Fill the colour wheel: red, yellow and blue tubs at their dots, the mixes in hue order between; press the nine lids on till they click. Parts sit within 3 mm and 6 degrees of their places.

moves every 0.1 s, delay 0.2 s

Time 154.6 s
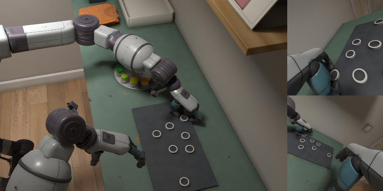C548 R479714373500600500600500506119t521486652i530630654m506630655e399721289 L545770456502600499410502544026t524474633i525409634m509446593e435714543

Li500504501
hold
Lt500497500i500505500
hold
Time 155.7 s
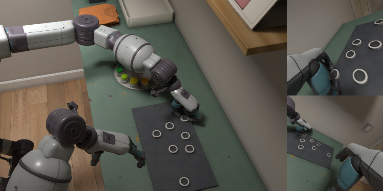C548 R479714373500600500600500506119t521486652i530630654m506630655e399721289 L546770456502600499410502544018t524468633i525413635m509446593e435714543

Lt501489497i502512497
Lt501489497m500500496
Lm500500496
Lt501489497i501510497m500500496
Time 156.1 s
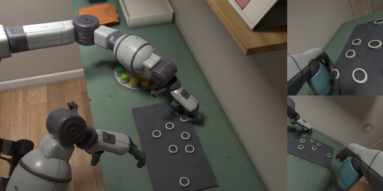C548 R479714373500600500600500506119t521486652i530630654m506630655e399721289 L545770456502600499410502544015t524467632i526416634m509447590e435714543

Lt501489497m500500496
hold
Lm500500496
hold
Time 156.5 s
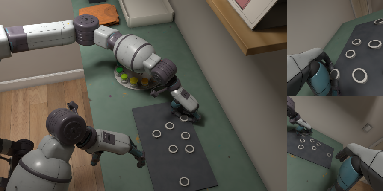C548 R479714373500600500600500506119t521486652i530630654m506630655e399721289 L545770456502600499410502544015t524467632i526416633m509447585e435714543

Lm500499497
hold
hold
L501497500m500499499
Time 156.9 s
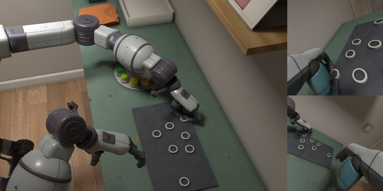C548 R479714373500600500600500506119t521486652i530630654m506630655e399721289 L545770456501600499410502544015t524467632i526416634m509446580e435714543

L500487500
L498476503500502500500t501490498i501509498m500499499
L493469508500504500500t501494498i501505499m500499499
L485472518500505500500t501496499i501504499e489488523
L478480527500505500500t501495499i501505499e483490533
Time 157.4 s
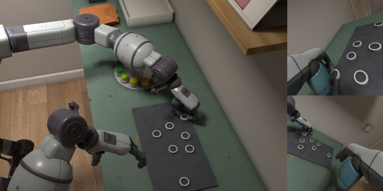C548 R480715373499600500600501506119t521486652i530630654m506630655e399721289 L545765456501600500411501546016t524467633i526416634m509445579e434712544

L474488533499506500500t501494498i501506498e480494537
L473493534499506501500t501492497i501508497
L472498534500506501500t501491497i501509497
L471500534500506501500t501490497i501510497
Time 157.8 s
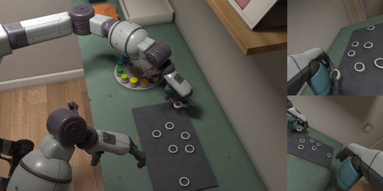C548 R479715373500600500600500506119t521486652i530630654m506630655e399722289 L537756466502600499415502552017t524467633i526416635m509444578e428708556

L471501535500507501500t501488496i501511496
L471501535500507501500e472500531
L471501535500506502500t501487496i502511496e471499530
L472501535500506502500e471500528
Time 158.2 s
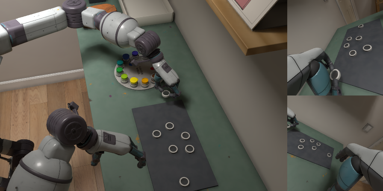C548 R479714373500600500600500506119t521486652i530630654m506630655e399722289 L525755481503600499420503560016t524467633i526416635m509444578e416709572

L472502535500506501500e469503527
L472502534499506501500e469501525
L474504531499506502500
L478507526500505501500
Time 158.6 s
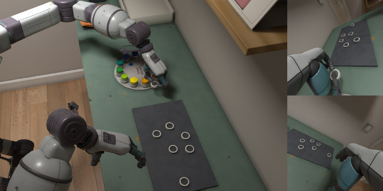C548 R479714373500600500600500506119t521486652i530630654m506630655e399721289 L512755496503600499426502567016t524466633i526417635m509444578e403709584

L487509517500503501500
L494510507t501489496i501510497
L499508502t501491496i501509497
Lt501495498i501505499
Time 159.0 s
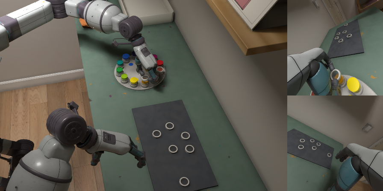C548 R479714373500600500600500506119t521486652i530630654m506630655e399721289 L503757507502600499431503572015t524466634i526417635m509444578e393710592

hold
hold
hold
L501500500504500503500
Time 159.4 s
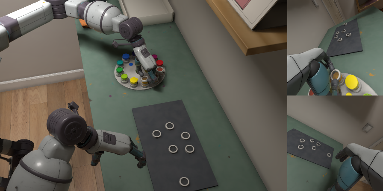C548 R479714373500600500600500506119t521486652i530630654m506630655e399721289 L503759507501600498431502572016t524467634i526417635m509444578e392711592

L501500500508500507500
L502500498509500508500t501494497
L502500498508500508500t501492497i501506498
L501499500505500505500t501491496i501507497
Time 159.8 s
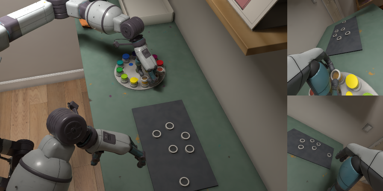C548 R479714373500600500600500506119t521486652i530630654m506630655e399721289 L503759508496600504431495572016t524467634i526417635m509444578e396710590

Lt501490496i501509497
L500500500t500494497i500505498
Li500504499
hold
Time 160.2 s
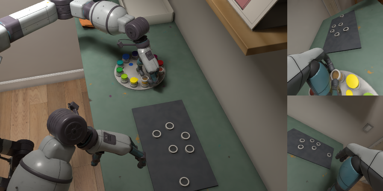C548 R480715373500600500600500506119t521486652i530630654m506630655e399721289 L503759508489599512432484571016t524467634i526417635m509444578e400708587

Lt501494498
hold
hold
hold
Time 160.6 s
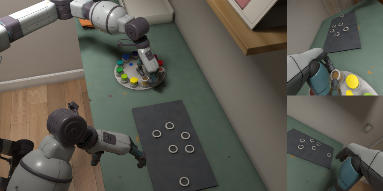C548 R479715373500600500600500506119t521486652i530630654m506630655e399721289 L503759508489599512432484571016t524467633i526417635m509444578e401708586

L500501500
L500502500
L500503500
L500504500
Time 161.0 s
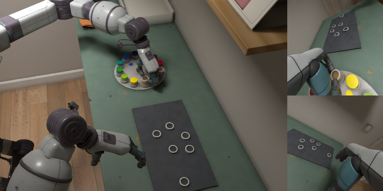C548 R479715373500600500600500506119t521486652i530630654m506630655e399721289 L503759508489599512432484571016t524467633i526417635m509444578e401708586

hold
hold
hold
hold
